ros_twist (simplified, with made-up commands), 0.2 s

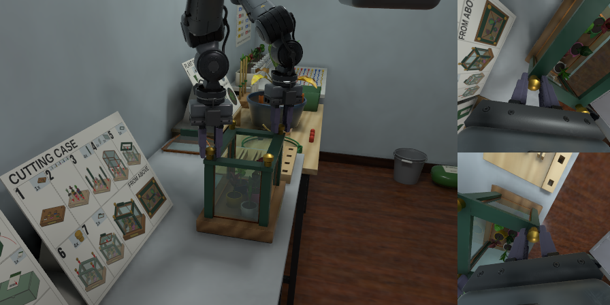R 215 -34 209, 0 0 -100, -89 -45 0, 26. L 382 176 208, 0 0 -100, -95 -30 0, 25. Base. Camera 244 1056 571, 10 -92 -38, -99 -12 3

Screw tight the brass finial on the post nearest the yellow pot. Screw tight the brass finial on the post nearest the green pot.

right_twist: {linear: {x: 0.002, y: -0.001, z: 0.000}, angular: {x: 0.00, y: 0.00, z: -2.08}}
right_gripper: {position: 0.000}
left_twist: {linear: {x: 0.000, y: -0.002, z: -0.001}, angular: {x: -0.02, y: 0.03, z: -2.09}}
left_gripper: {position: 0.000}
cmd_vel: {linear: {x: 0.000, y: 0.000}, angular: {z: 0.00}}
